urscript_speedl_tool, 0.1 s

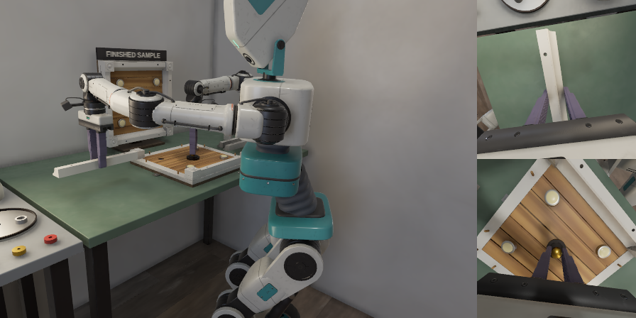R -168 413 1391, 1 100 0, -4 0 -100, 26. L -443 379 1079, 0 100 0, -78 0 62, 37. Base. Camera 476, 2 30 95, 100 -6 0

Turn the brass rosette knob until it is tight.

speedl(in_tool([-0.001, 0.000, 0.000, 0.02, 0.05, 2.09]), a=5) # right
rq_move(223) # right
speedl(in_tool([0.000, 0.000, 0.000, 0.00, 0.00, 0.00]), a=5) # left
rq_move(197) # left
set_base([0.000, 0.000, 0.00])
